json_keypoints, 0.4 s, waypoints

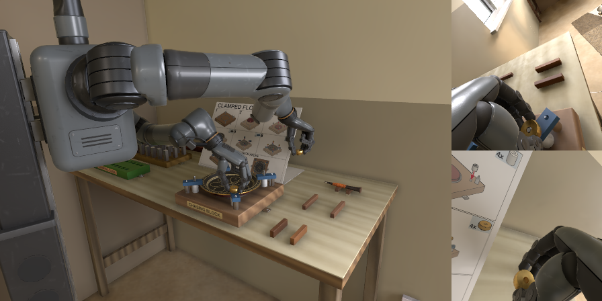R 716 -28 143, 0 0 -100, 99 -16 0, 22, tips 16 27 124, 25 66 124, 6 65 124, -14 43 56. L 409 -73 99, 0 0 -100, -72 69 -1, 20, tips 19 -27 123, 25 -65 125, 6 -62 124, -13 -42 57. Base. Camera -27 -775 469, 48 82 -29, 85 -52 -4
{"right": {"points": [715.7, -28.1, 263.3, 694.9, -25.0, 143.4, 736.3, -31.6, 143.3], "thumb": [16.1, 27.1, 123.6], "index": [25.3, 66.2, 124.3], "middle": [5.6, 64.8, 123.5], "ring": [-13.6, 43.0, 56.3]}, "left": {"points": [408.8, -72.6, 219.4, 395.1, -59.4, 99.2, 423.6, -86.8, 99.5], "thumb": [19.3, -27.5, 123.1], "index": [25.1, -64.8, 125.0], "middle": [5.6, -62.3, 124.2], "ring": [-13.5, -42.1, 57.1]}, "base": [0.0, 0.0, 0.000]}

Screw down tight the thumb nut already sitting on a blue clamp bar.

{"right": {"points": [715.2, -27.9, 264.0, 701.9, -26.0, 144.0, 728.5, -30.2, 144.0], "thumb": [17.0, 38.1, 121.2], "index": [24.5, 60.2, 122.2], "middle": [5.6, 58.9, 121.1], "ring": [-13.5, 43.1, 56.2]}, "left": {"points": [409.0, -72.6, 219.2, 400.5, -64.7, 99.1, 418.6, -81.5, 99.3], "thumb": [21.2, -66.3, 105.2], "index": [23.1, -41.9, 116.6], "middle": [5.6, -43.8, 115.1], "ring": [-13.4, -42.6, 56.6]}}
